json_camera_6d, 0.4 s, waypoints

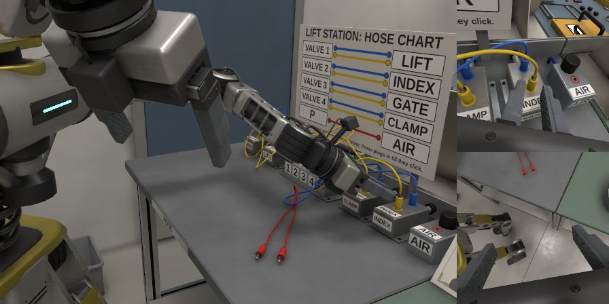R -56 -12 379, 20 64 74, 89 20 -41, 100. L 307 78 812, 87 45 18, 2 33 -94, 21. Base. Camera 431, 0 -94 -33
{"right": {"position": [-0.056, -0.012, 0.379], "rotation": [0.414, -0.739, 0.532, 0.889, 0.202, -0.411], "gripper": 0.100}, "left": {"position": [0.307, 0.078, 0.812], "rotation": [0.485, -0.828, -0.282, 0.019, 0.333, -0.943], "gripper": 0.021}, "base": [0.000, 0.000, 0.000]}

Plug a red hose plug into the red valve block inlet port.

{"right": {"position": [-0.056, -0.012, 0.379], "rotation": [0.414, -0.738, 0.532, 0.889, 0.201, -0.412], "gripper": 0.100}, "left": {"position": [0.262, 0.032, 0.790], "rotation": [0.550, -0.815, -0.181, 0.039, 0.241, -0.970], "gripper": 0.021}, "base": [0.000, 0.000, 0.000]}
